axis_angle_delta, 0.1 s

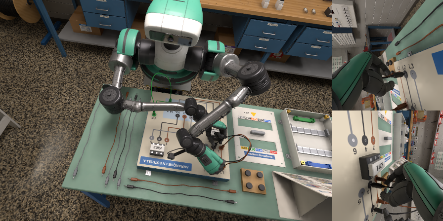R 434 262 96, 63 30 -71, -44 90 -1, 9, tips 15 30 124, 15 64 125, 6 43 73, -10 40 66, -22 39 60. L 532 261 96, -36 61 -70, -86 -51 0, 9, tips 14 -30 124, 15 -64 126, 6 -44 69, -10 -40 62, -21 -39 56. Base. Camera 817 21 875, -55 0 -83, -12 99 7

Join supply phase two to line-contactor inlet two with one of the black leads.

right position: 0.0 0.0 0.0; rotation: 0.78 -0.54 -0.32 0.1; gripper: 0.8; thumb: 0.0 0.2 0.0; index: 0.0 -0.2 0.0; middle: 0.0 0.0 0.0; ring: 0.0 0.0 0.0; little: 0.0 0.0 0.0
left position: 0.0 0.0 0.0; rotation: 0.06 -0.51 0.86 0.1; gripper: 0.7; thumb: 0.1 -0.2 0.0; index: 0.0 0.4 0.0; middle: 0.0 0.1 0.4; ring: 0.0 -0.1 0.4; little: 0.0 0.0 0.3
base: 0.0 0.0 0.0
